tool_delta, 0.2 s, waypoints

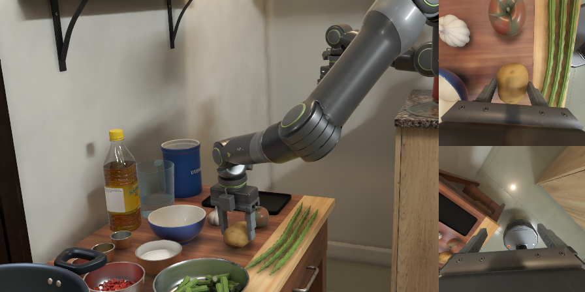R 355 331 1645, 0 100 0, 94 0 35, 110. L 16 552 1223, 5 100 7, 84 0 -54, 65. Camera 1351, -1 26 97, 100 5 0

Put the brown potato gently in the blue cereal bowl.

R500500500500500500500 L501498471505499494497
